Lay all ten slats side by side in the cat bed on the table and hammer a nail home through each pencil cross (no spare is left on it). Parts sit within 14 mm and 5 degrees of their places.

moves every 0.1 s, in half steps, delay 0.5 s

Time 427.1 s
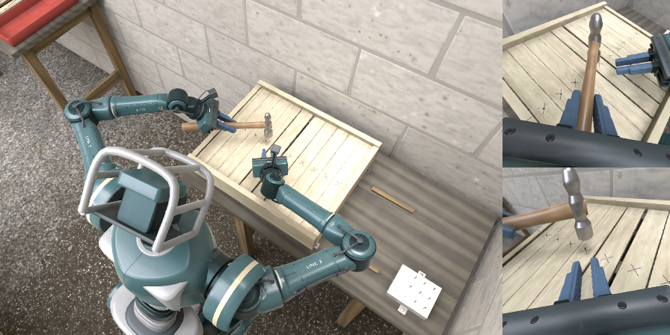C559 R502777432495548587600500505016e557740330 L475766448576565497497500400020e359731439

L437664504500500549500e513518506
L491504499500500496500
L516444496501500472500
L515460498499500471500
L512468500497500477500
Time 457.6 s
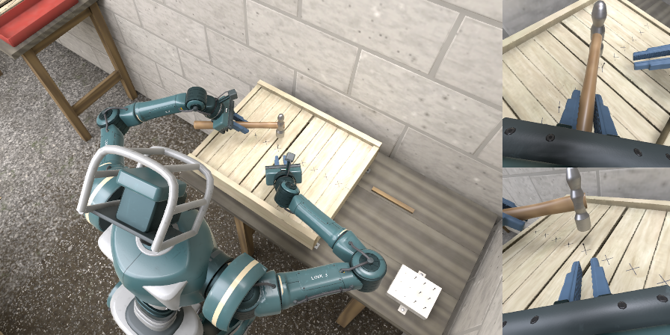C559 R513777424496549587600500505016e561739317 L486767452567574497496500400020e377748445

L508480421501500491500
L529416433499502478500
L537382473498502473500
L485534498499500521500e512490503
L425704504501498571500e502516497
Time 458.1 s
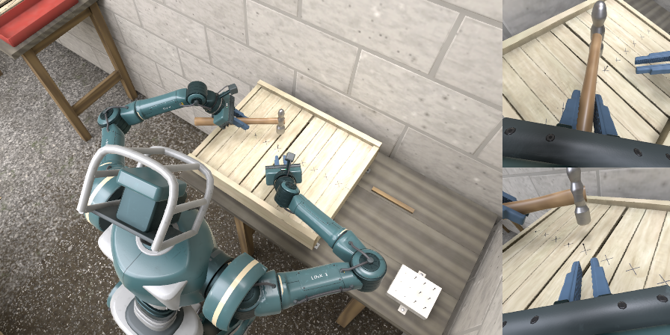C559 R513777424496549587600500505016e561739317 L486767449567574498497500400020e377748445

L440658503501500552500
L496496500499500497500
L518436497499500474500
L515456498499502471500
L512466500498502476500
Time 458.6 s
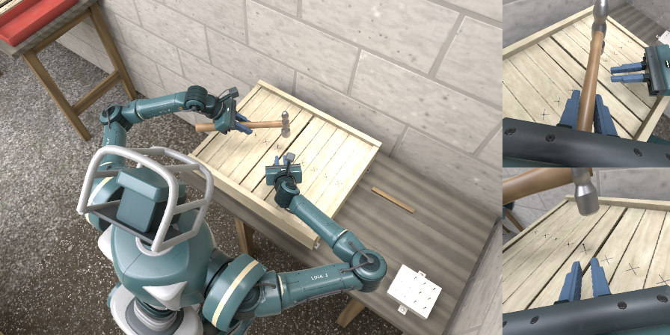C559 R513777424496549587600500505016e561739317 L483773440556583498497500400021e380747445

L519448500500500477500
L538396500502500471500
L543382498501500472500
L488536500501500522500
L426708502501498571500e505522496
